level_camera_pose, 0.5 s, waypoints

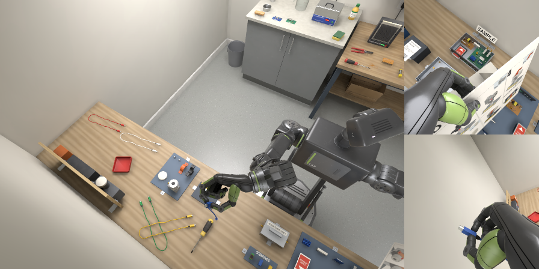R -17 618 151, -63 26 -73, -77 -8 63, 0, tips 19 39 105, 18 61 107, 6 45 62, -10 43 56, -22 41 51. L 754 961 -116, -67 72 20, -30 -50 81, 0, tips 19 -43 121, 24 -57 124, 6 -53 122, -10 -44 57, -22 -42 51. Base. Camera 1364, -5 85 53, 100 5 0
R496655288437526427423492563000t500500500i500500500m500500500r500500500l500500500 L688740221433572520470450581000t500500500i500500500m500500500r500500500l500500500 B500500500

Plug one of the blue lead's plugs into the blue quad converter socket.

R496654288437526427423492563000t504525479i508470474r500499500l501499500 L688740221433571520471449581000t499456465i495521489m499519488l501501501 B497462508
